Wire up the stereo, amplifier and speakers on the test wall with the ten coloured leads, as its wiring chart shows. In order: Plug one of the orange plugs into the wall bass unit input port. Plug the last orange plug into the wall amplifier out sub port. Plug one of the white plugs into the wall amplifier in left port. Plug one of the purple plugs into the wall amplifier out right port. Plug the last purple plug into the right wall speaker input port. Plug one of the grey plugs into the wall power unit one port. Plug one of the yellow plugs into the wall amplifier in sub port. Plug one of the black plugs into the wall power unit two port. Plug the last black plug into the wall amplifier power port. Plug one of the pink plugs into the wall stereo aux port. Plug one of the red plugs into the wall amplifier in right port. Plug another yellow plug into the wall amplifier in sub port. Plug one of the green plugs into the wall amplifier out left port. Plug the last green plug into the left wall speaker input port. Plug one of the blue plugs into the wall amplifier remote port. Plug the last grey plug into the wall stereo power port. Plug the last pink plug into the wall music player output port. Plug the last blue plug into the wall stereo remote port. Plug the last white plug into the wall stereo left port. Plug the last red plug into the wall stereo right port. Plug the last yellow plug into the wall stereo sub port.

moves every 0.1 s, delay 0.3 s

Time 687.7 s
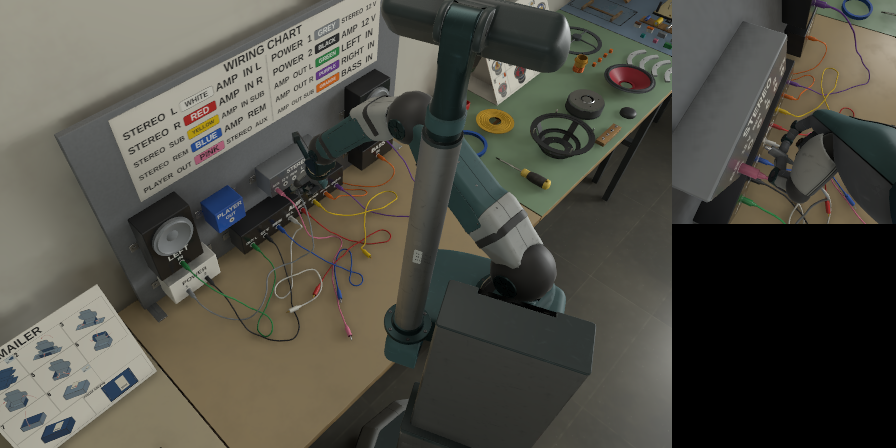C551 R472785509430571491559565548000t520535606i522556608m507545563e536669450

Rt502512494i499488492
hold
R501499501
Ri502490494
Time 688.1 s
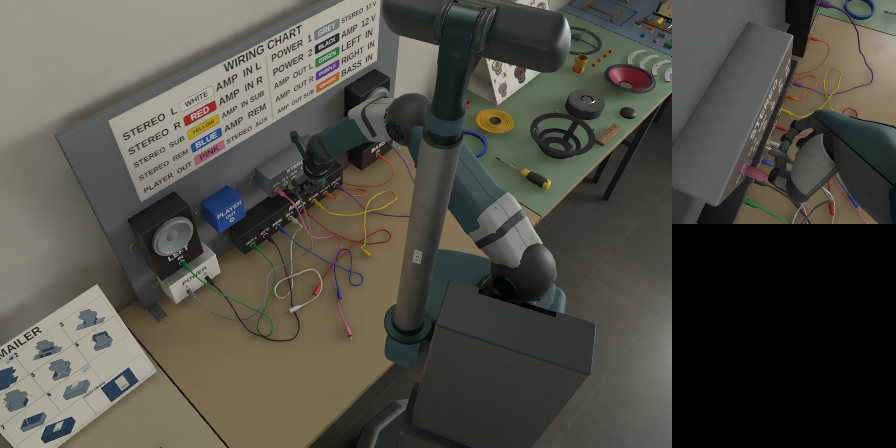C551 R471785510430571491559565548000t520535606i522556608m507545563e536670450

R500500500500500500500
hold
Ri497487491
hold
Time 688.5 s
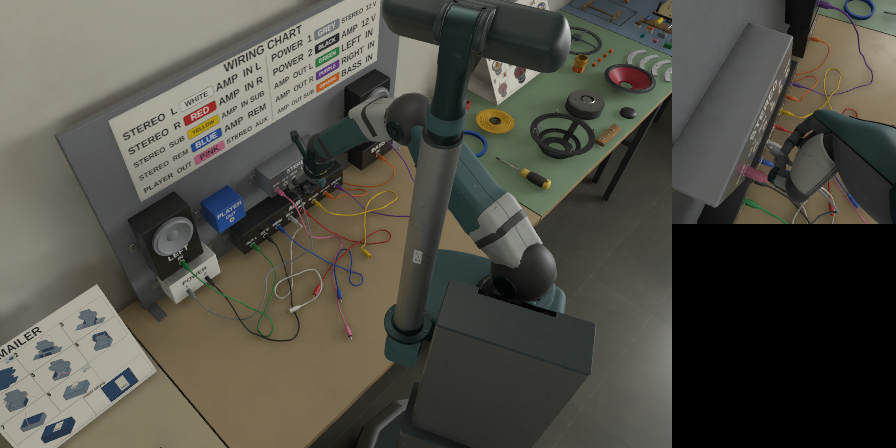C551 R471785511430571492559565548000t521536606i520556608m507545563e536670450

hold
Ri500489492
R501499500499498498500
R501499500497496495500i501490493
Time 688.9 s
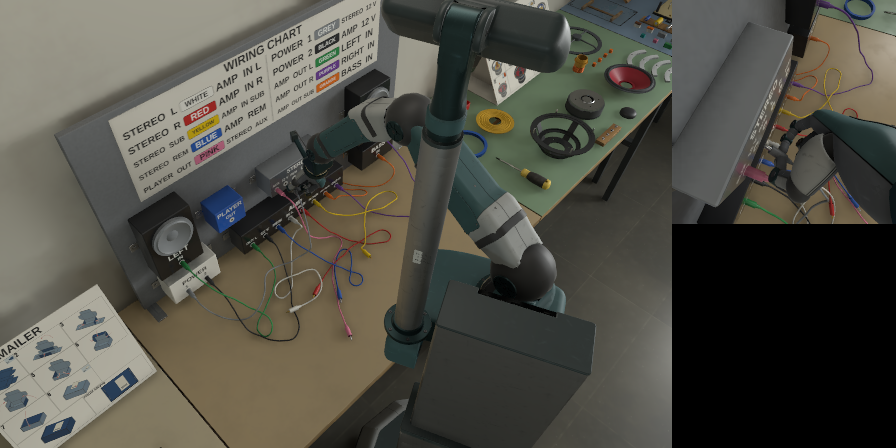C551 R471785511430571492559565548000t520536606i521555608m507545563e536670450

R500499501495493493500
R500499501493491491500
R500499500492491491500
R500498500493492492500
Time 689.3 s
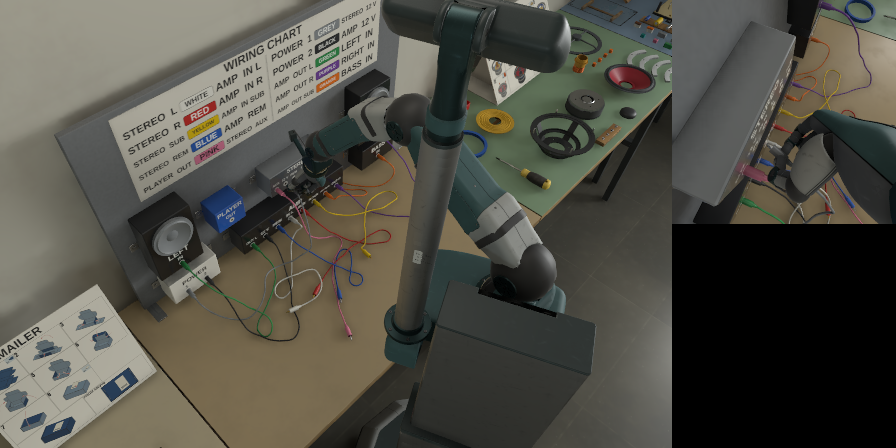C551 R471785510432573488560564549000t521536606i519555608m507545563e536671451

R500498500494493494500
R500500500496495495500
R500500500497497497500
Rt500511495
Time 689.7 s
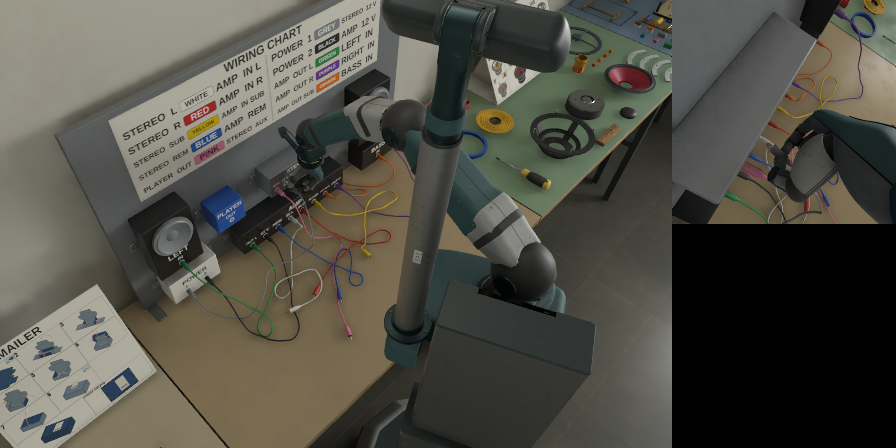C551 R472785510445579472562561550000t521536606i519556608m507545563e534677453

hold
hold
hold
R500500501504496503500
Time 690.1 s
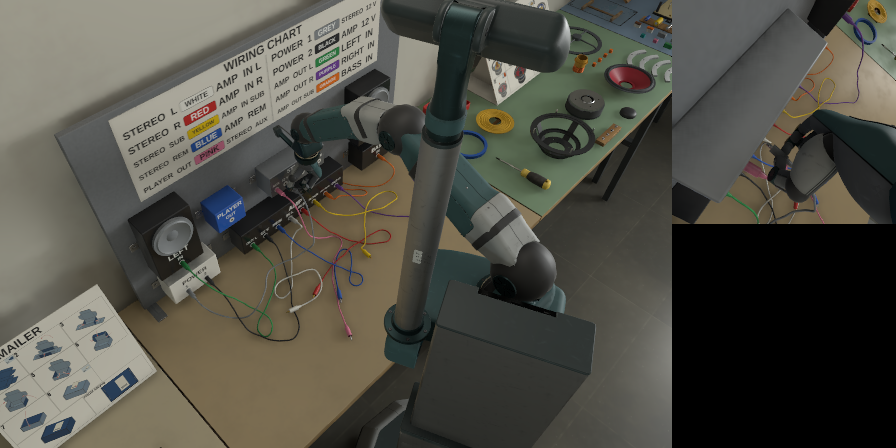C551 R472785510450580465562560550000t521536606i519556608m507545563e533680454

R499500501508492506500
R500499500509492507500
R499499501508493506500
R498500503505495504500
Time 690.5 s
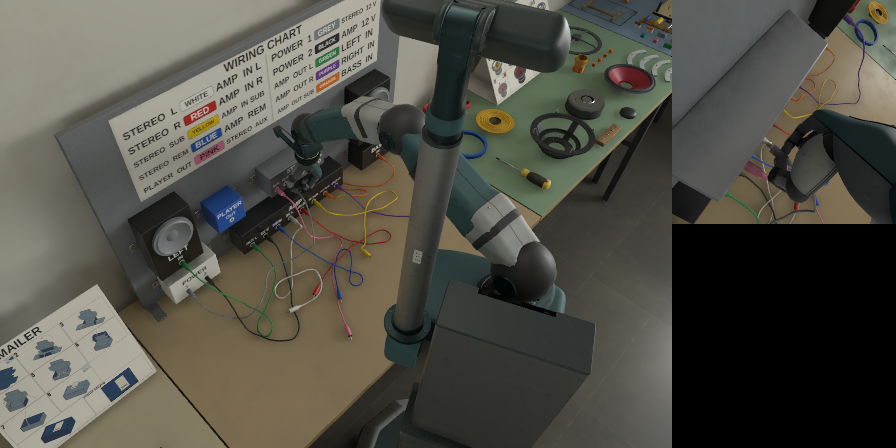C551 R472785510450580466560560553000t520536606i519556608m507545563e533679454

R496500504
R496500504
R497500503
R498500503
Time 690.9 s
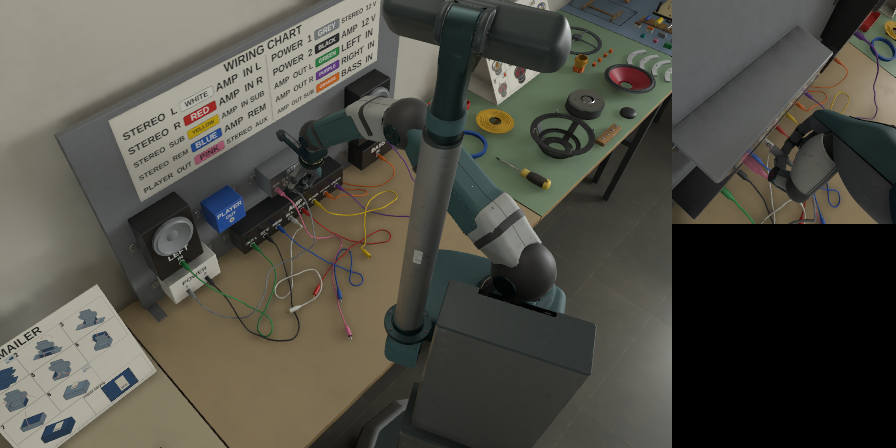C551 R471785511447579469548558565000t520536606i519556608m507545563e535675452

R498500503500501501500
R499500501503503503500
R499499500505505506500
R499499500505507508500
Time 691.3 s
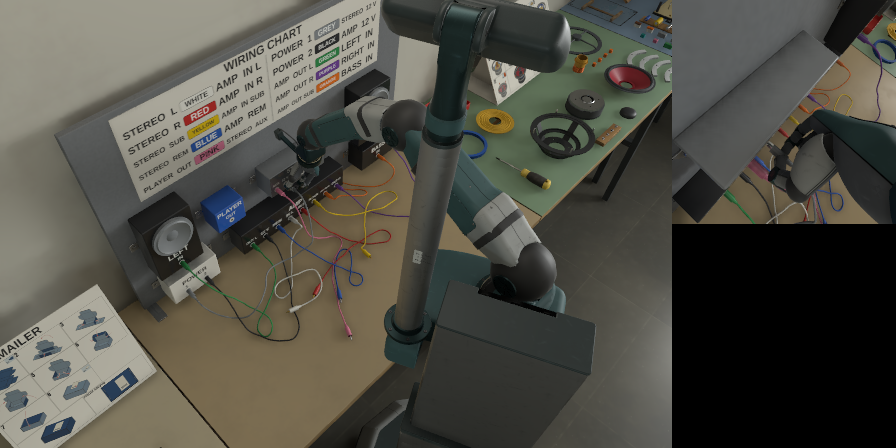C551 R469785512447579469548558566000t520536606i519556608m507545563e534677453

R499499500505506507500t500510495i503488492
R500499500503504505500
R500499501
hold
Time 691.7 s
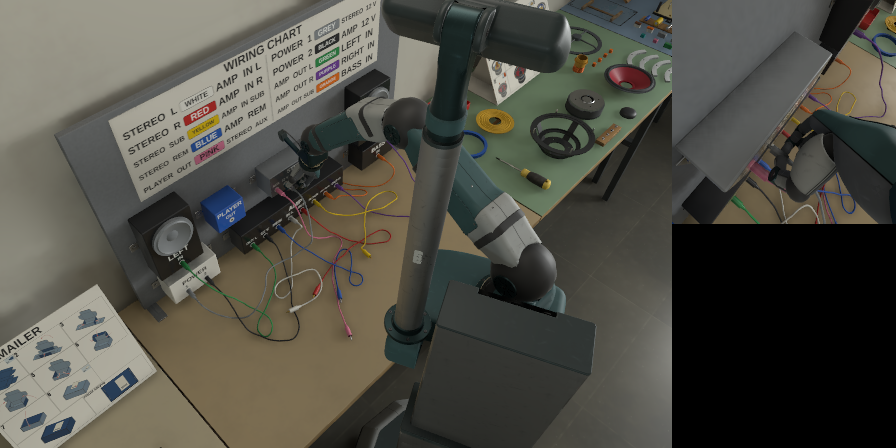C551 R469785513439576478549558565000t520536606i518557608m507545563e535674452

hold
hold
Rt500512494i504485490
R499498501t501518490i505480485
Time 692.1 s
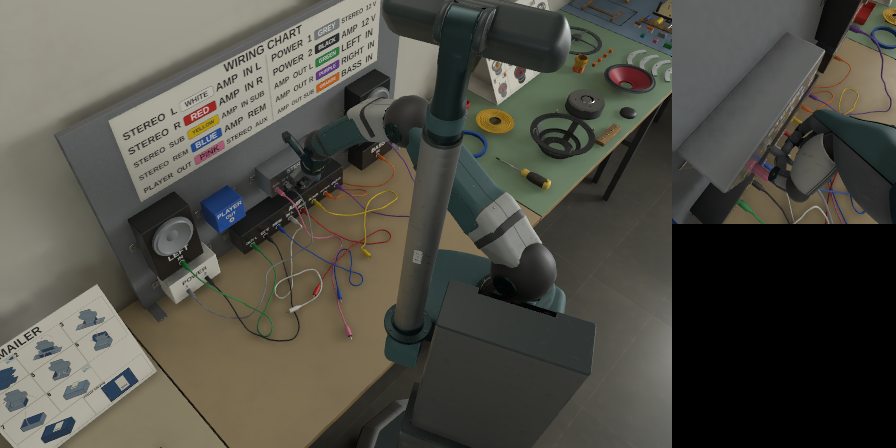C551 R468785513435574482549558565000t520536606i518557608m507545563e535673451

R497497503t501518489
R496496504i505480484
R496496506
R495497507
R495498506
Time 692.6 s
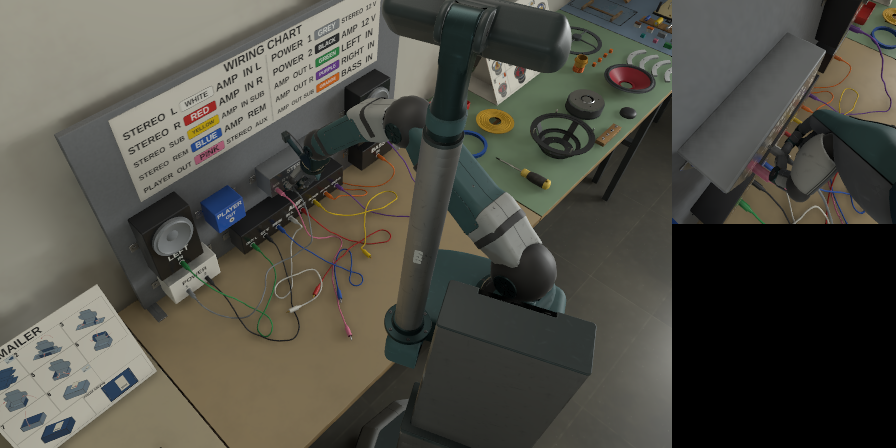C551 R468785513435574482549558565000t520537606i518557608m507545563e535673451

R494498505
R493498505
R494498504
R495496504
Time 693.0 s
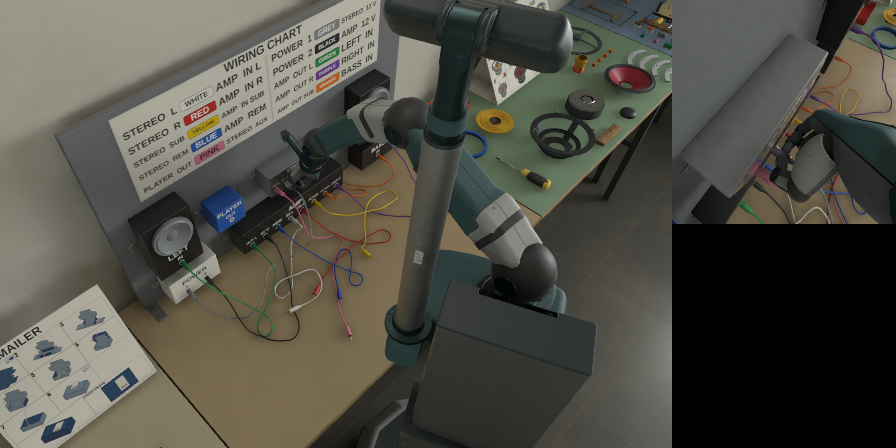C551 R468785514435574482549559565000t519537606i518557608m507545563e535674452

R494495504
hold
R495496505t502519488i505480486
hold
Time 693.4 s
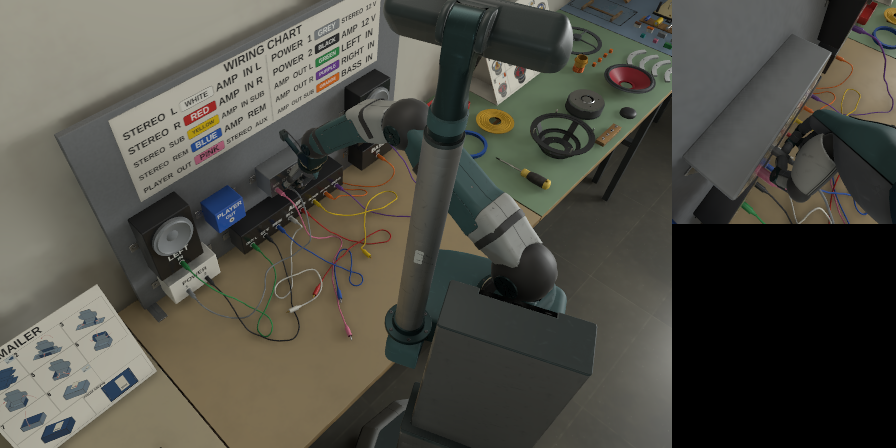C551 R467785514435574482549559564000t519537606i518557608m507545563e534675452

hold
R498498502t502516490i504482488
R501499499t502514491i504483489
R501499498t501513492i503484490
R502499499t501512493i503485491
Rt501511493i503486491
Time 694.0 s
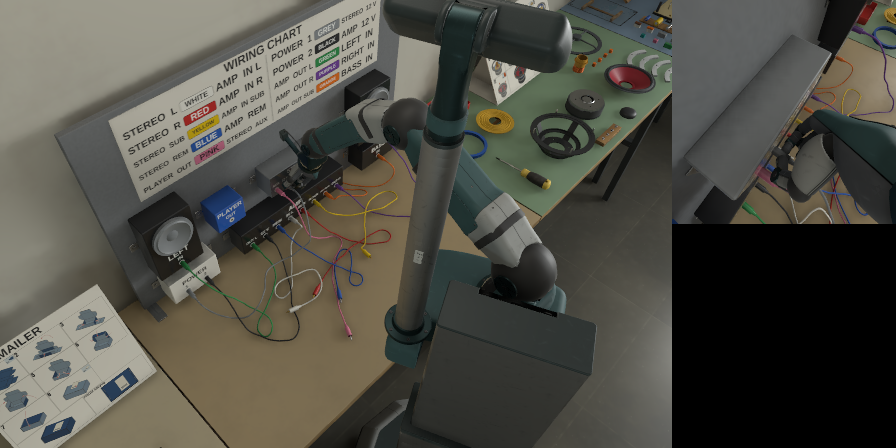C551 R467785514435574482549559565000t518537606i518557609m507545563e535675452

R500499500t500509495i501489493
Rt500503498i501496498
Rt500499500i501501500
Rt500497500i500503500
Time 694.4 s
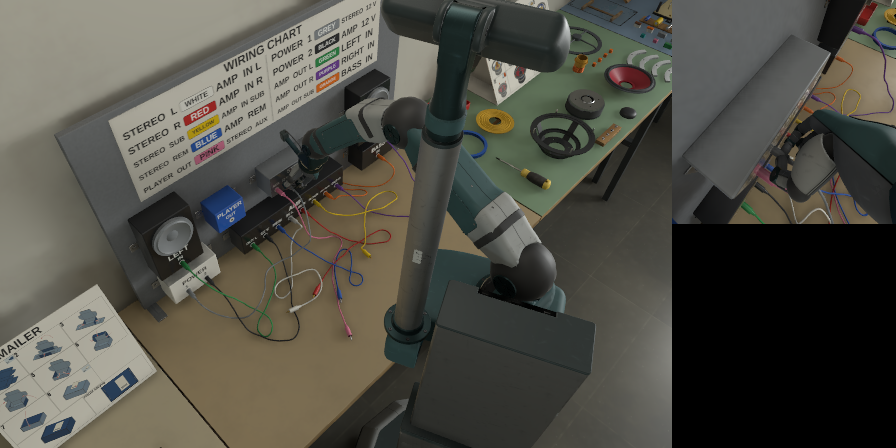C551 R467785514435574482549558565000t519537606i518557609m507545563e535674452

Rt500495500i500505500
Rt499491500i499508499m500499505
Rt499494501m500499506
Rt499497500i499502499m500500506
R501500500m500500506
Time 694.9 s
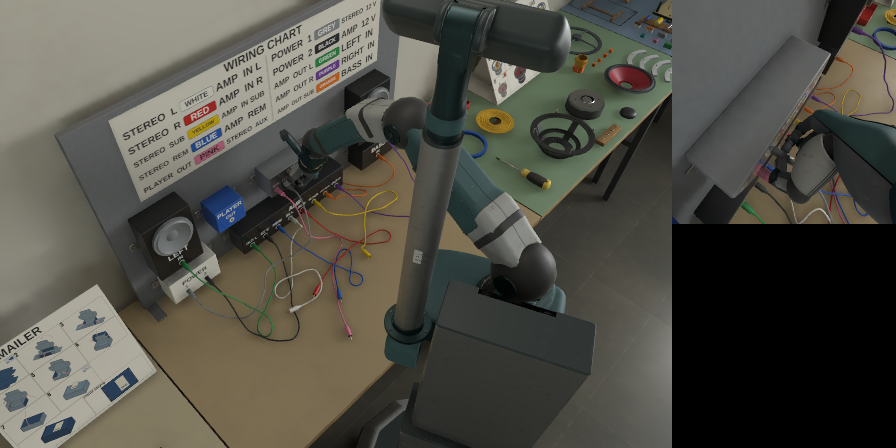C551 R467785514435574482548558565004t519534606i518561609m507545563e535674452

R504496501m500500505
R507492502500501500500
R510488502m499500502
R512486503500502500500
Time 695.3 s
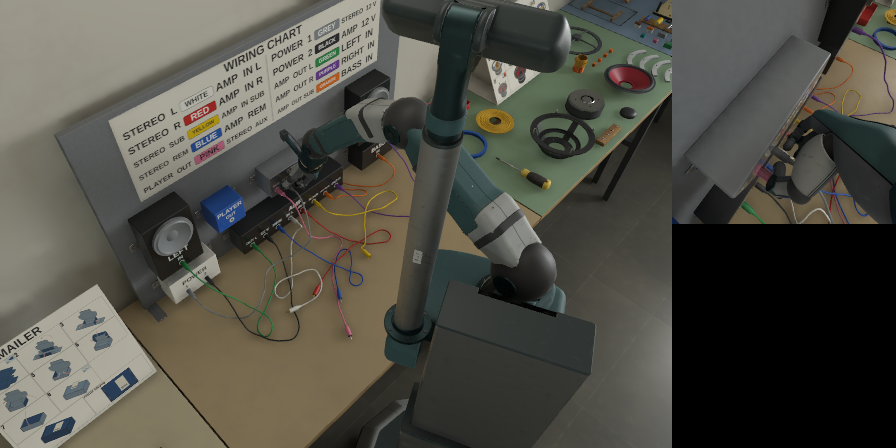C551 R467785514435574482548558565011t518529606i517566608m507544570e535674452

R512487503500502500500
R510488503500502500500
R506493501
R502497501
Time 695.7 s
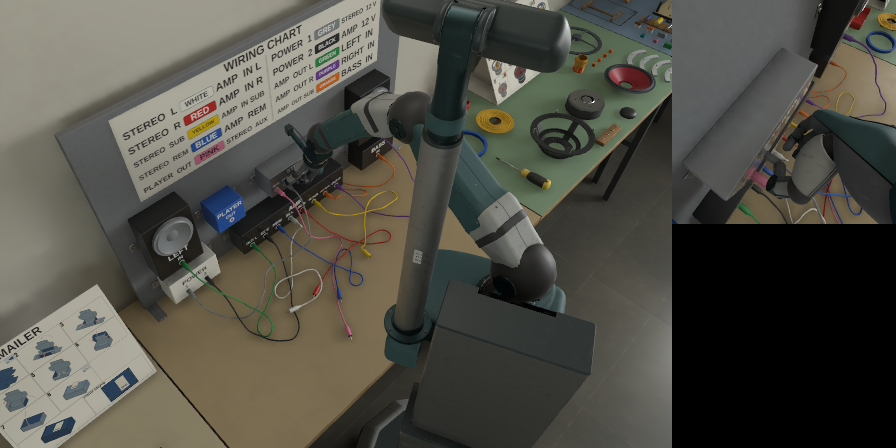C551 R471781515435574484550558564011t518529606i517566608m506544574e538670451

hold
hold
R509498491
R518495482
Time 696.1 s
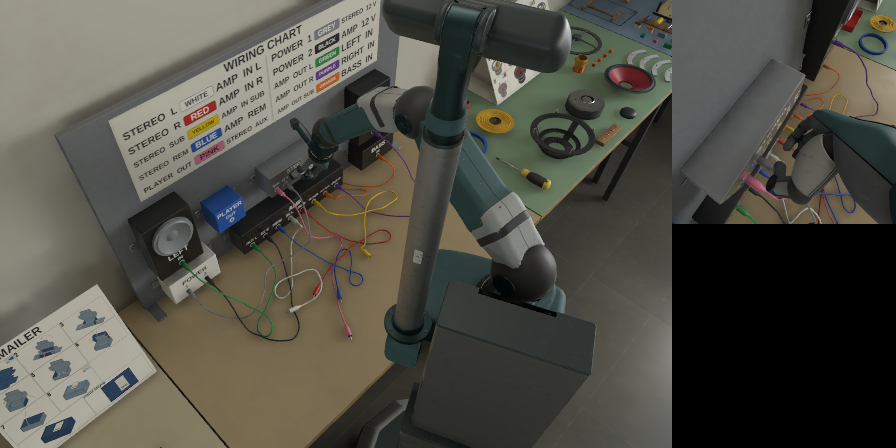C551 R474777516434574485551558563011t518529606i517566608m506544574e540667451

R524491475
R528491472500501500500
R529491471
R527492472
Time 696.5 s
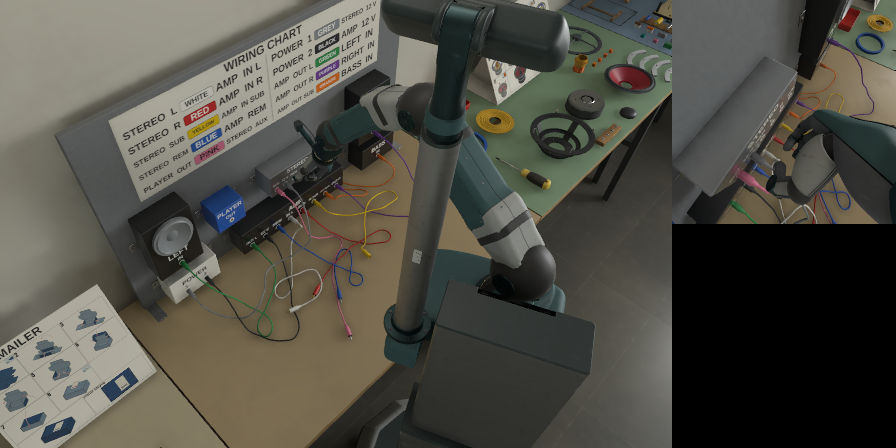C551 R477776512434574485551558564011t518529606i517566608m506544574e542663449

R524493476
R519494480
R511497489
hold
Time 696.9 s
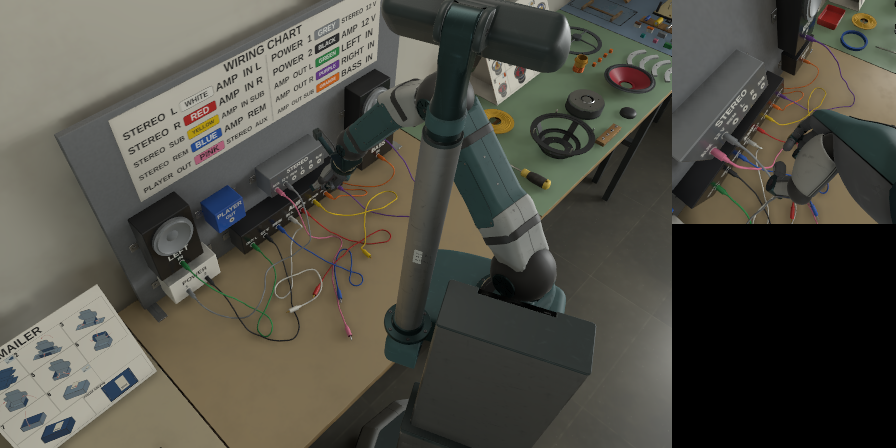C551 R490772500434574486551558563011t518529606i517566608m506544574e548652442

R500500500
hold
hold
R500500500500501500500
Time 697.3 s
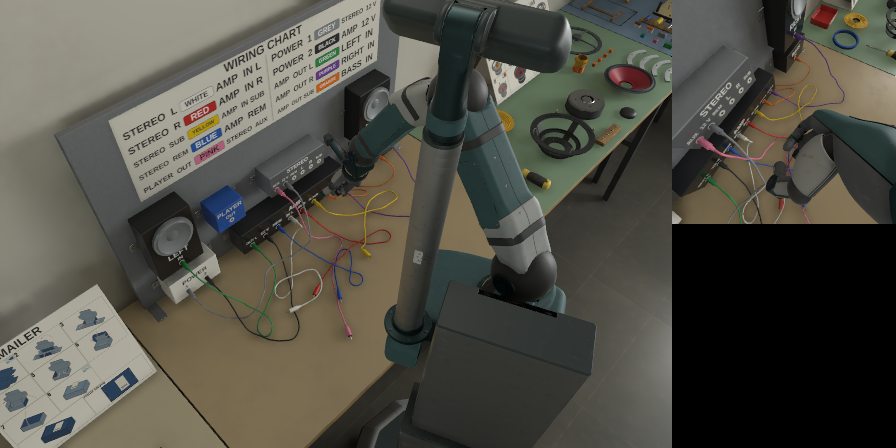C551 R495771495434574486551558563011t518529606i517566608m506544574e551648439

R500500500 B500500497
R500500500500500500500 B500500486
B500500469
B500500454
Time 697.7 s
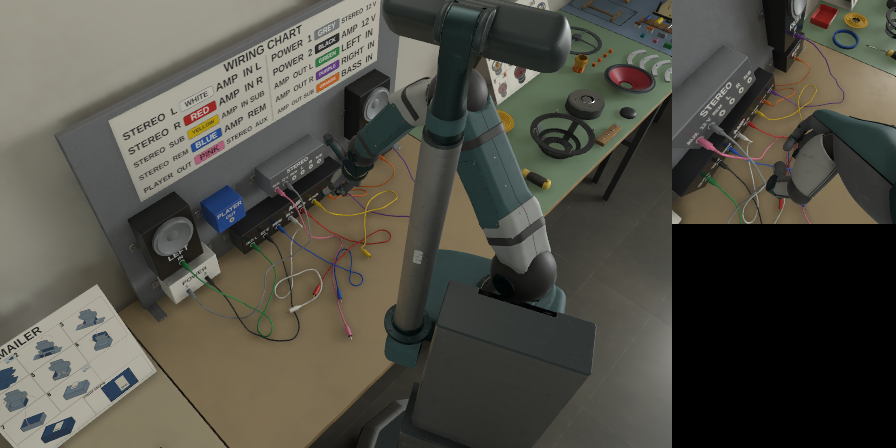C551 R495771495434574486552558563011t518529606i517566608m506544574e551648439

R502500501 B500500442
B500500435
B500500431
B500500432
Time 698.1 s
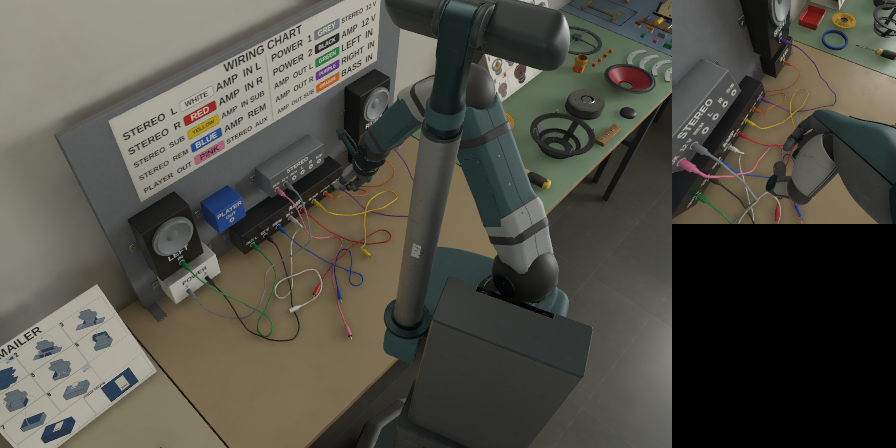C551 R505771502433574491557558558011t518529606i517566608m506544574e556648441

B500500437
B500500447
B500500459
B500500473
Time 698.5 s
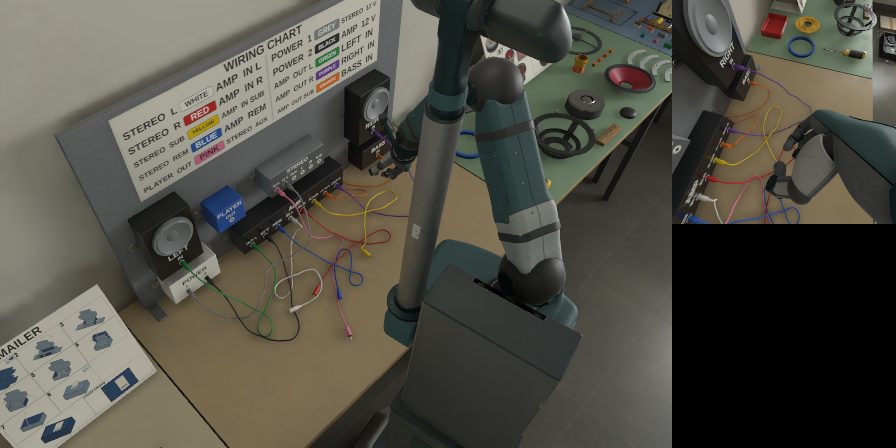C551 R531771515433574505568558545011t518529606i517566608m506544574e569648445

B501500489
R499499499 B510500499
B524500501
R502501502 B539500499
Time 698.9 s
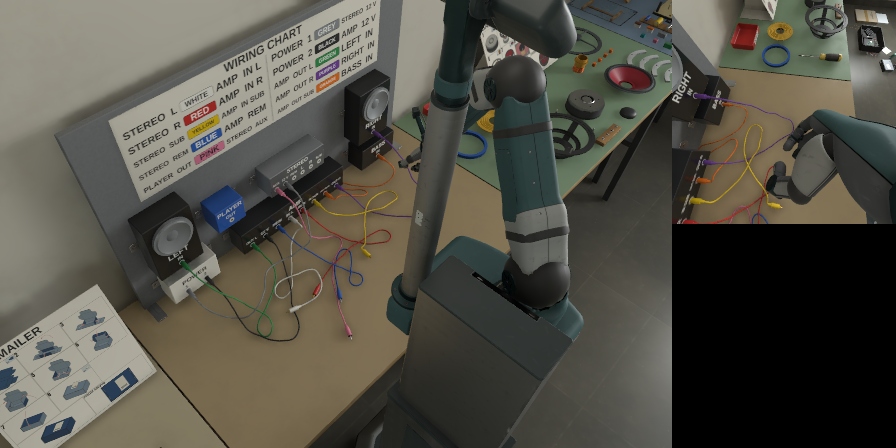C551 R549771520434574514573558536011t518529606i517566608m506544574e577648446

B547500498
B548500499
B541500499
B527500499
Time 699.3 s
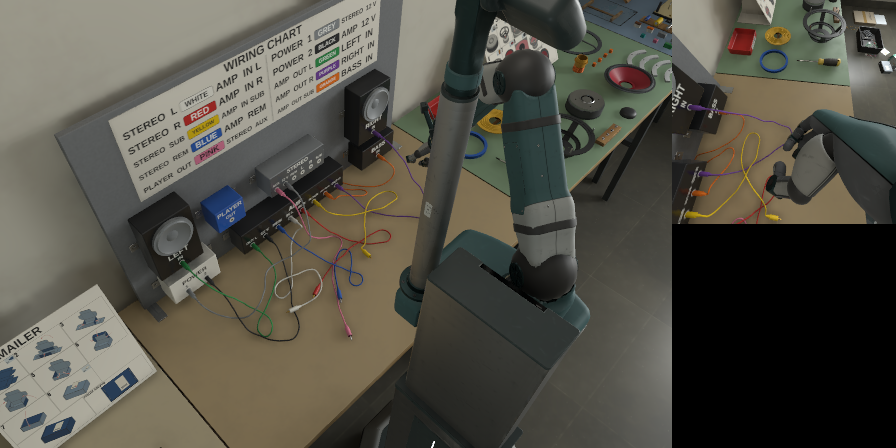C551 R556771526434574514573558536011t518529606i517566608m506544574e584648452

B511500501
B502500510
B499500525
R500500500 B499500540
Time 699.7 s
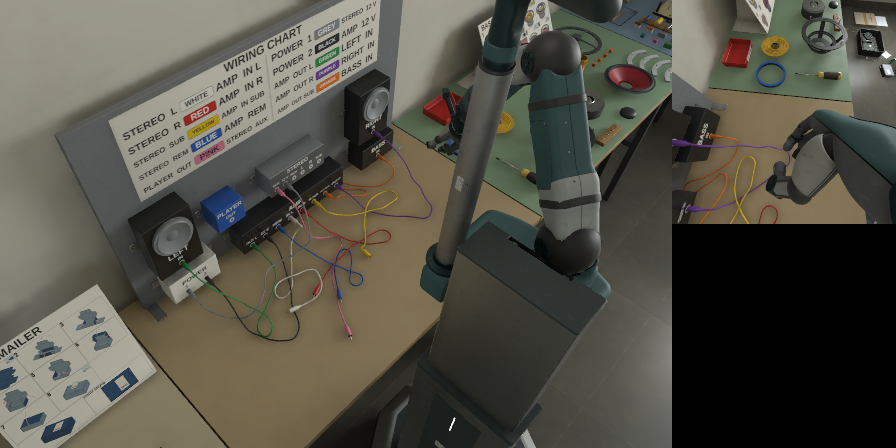C551 R569771540434574514573558535011t518529606i517566608m506544574e597648465

R500500501 B500500553
B500500563
B500500569
R500500499 B500500569
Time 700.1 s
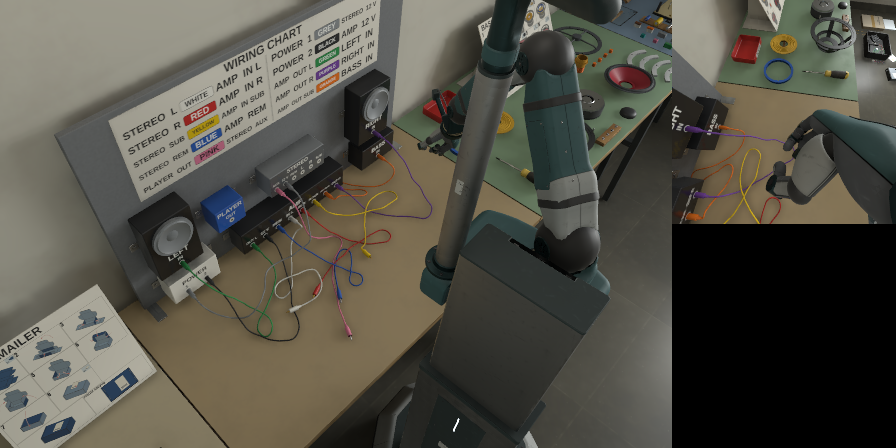C551 R560771537433574510570558541011t518529606i517566608m506544574e593648464

B500500566
B500500559
B500500548
B500500534
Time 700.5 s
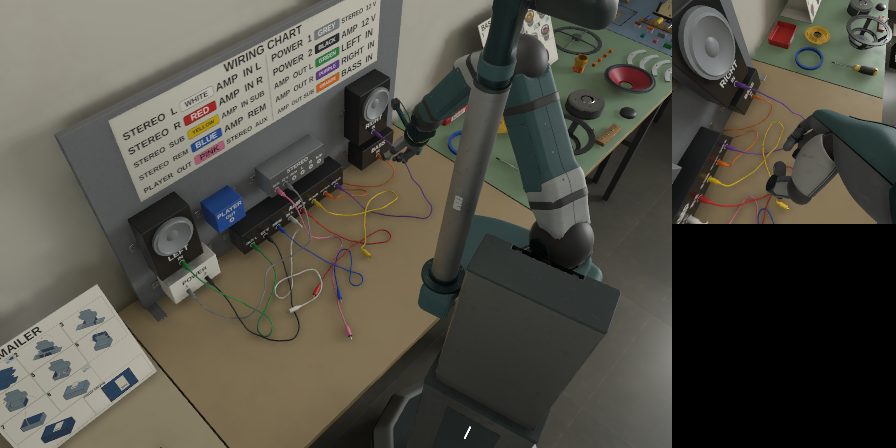C551 R533771526433574496561558554011t518529606i517566608m506544574e580648462

B500500518
R501500501
hold
hold
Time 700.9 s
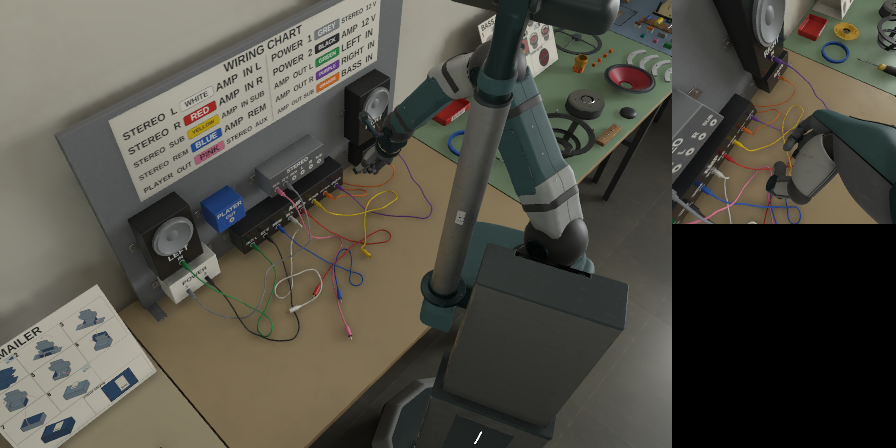C551 R515771514434574486552558562011t518529606i517566608m506544574e571648458

hold
R500503495502495499500
R499506489503489498500
R498508484505486498500
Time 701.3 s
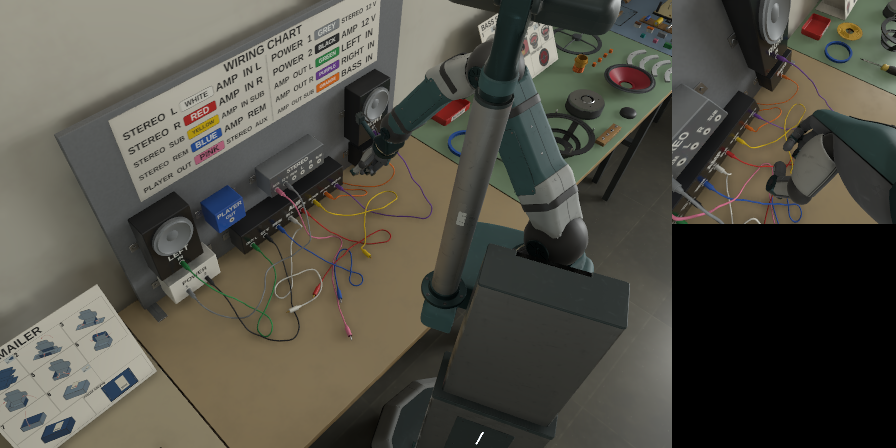C551 R514771514434574486552558563011t518529606i517566608m506544574e571648458

R497509481506483498500
R497511477507479497500
R497513475508477496500
R496514473509475496500
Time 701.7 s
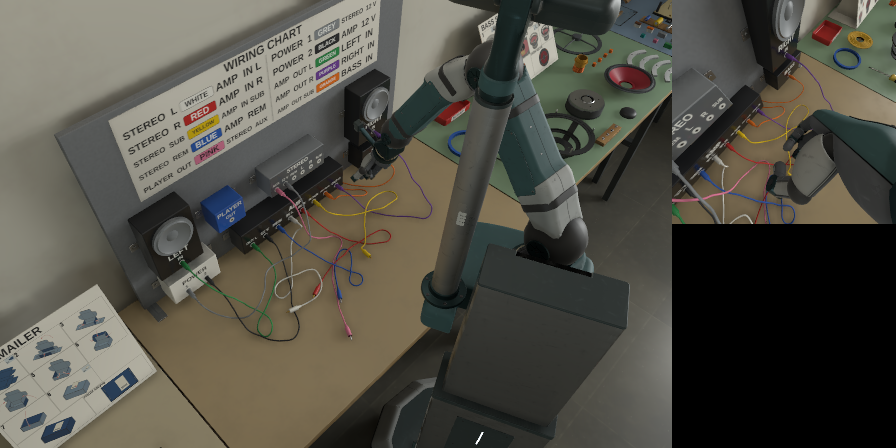C551 R514773510438576480544554572011t518529606i517566608m506544574e570648457

R495514472509474496500
R495514471509474496500
R495514471510474496500
R495513471510474496500
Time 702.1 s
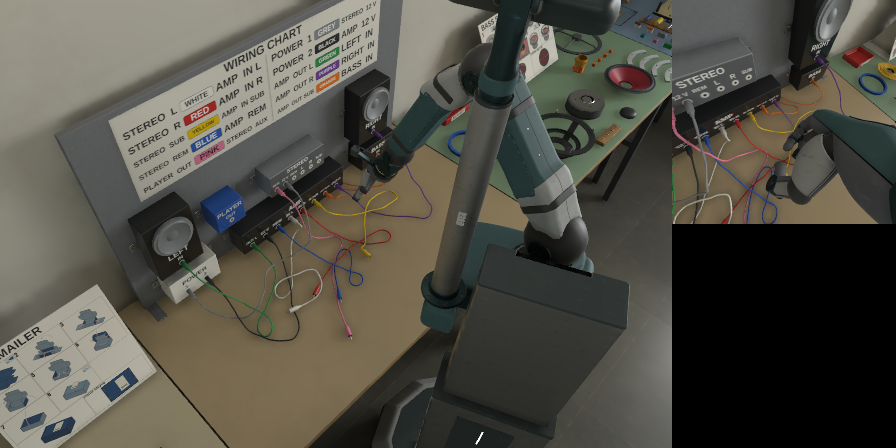C551 R513779499451582471518543589011t518529606i517566608m506544574e567649456

R495513471510475496500
R495514471510475497500
R495514471511474497500
R496513471511474497500
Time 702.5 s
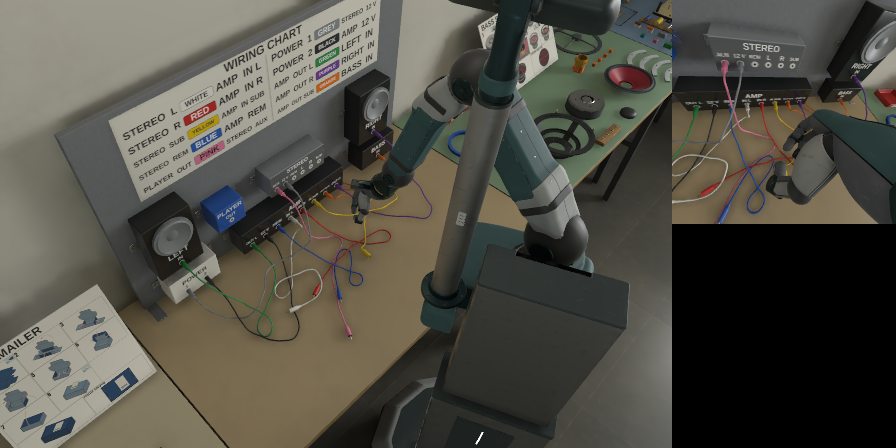C551 R512786487470590467483529594011t518529606i517566608m506544574e562650454

R496513471511475497500
R496513470511475497500
R496513470511475497500
R496513471511475497500
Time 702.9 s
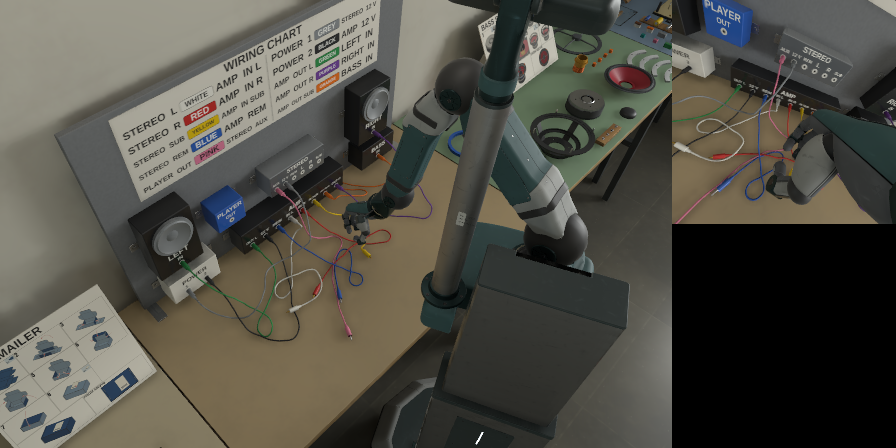C551 R511792475486596475449515584011t518529606i517566608m506544574e556653451

R496514471511475497500
R496513471512475498500
R497513470512475498500
R498513470512476499500
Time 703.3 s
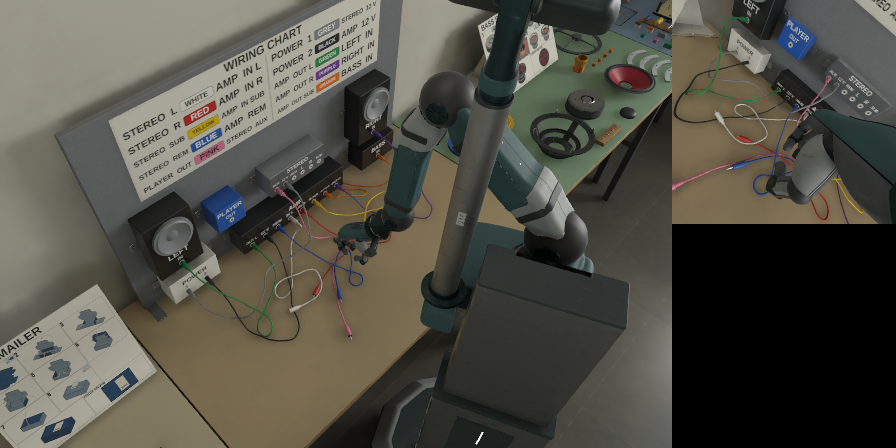C551 R510798463499599489421506560011t518529606i517566608m506544574e549657447

R498513471512476499500
R498513473512477499500
R498513474511479499500
R499514475510481500500
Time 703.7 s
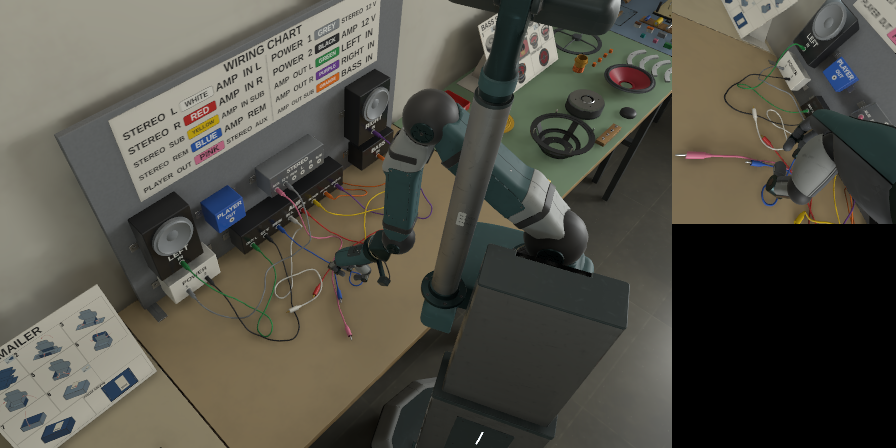C551 R509804452502600509404500527011t518529606i517566608m506544574e541663441

R499517477508483500500
R499522480505488500500
R499525483502493500500
R500523487501495500500
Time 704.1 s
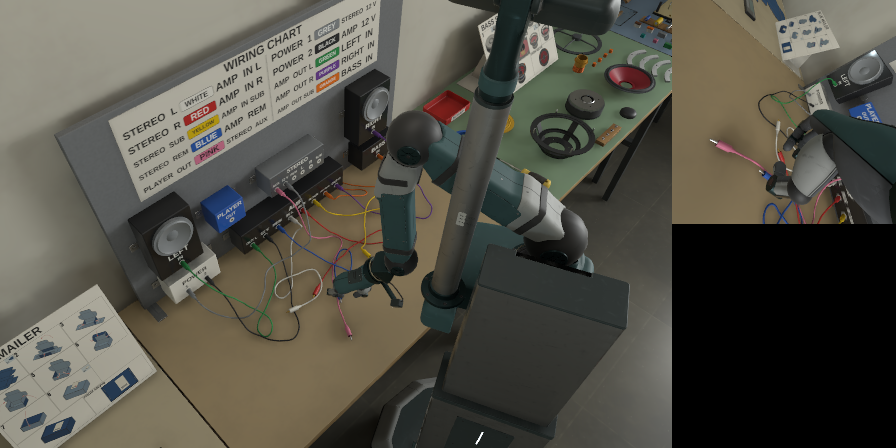C551 R508810442498597526400499494011t518529606i517566608m506544574e534670435

R500519490
R500514492500499501500
R499508495500499501500
R500504497
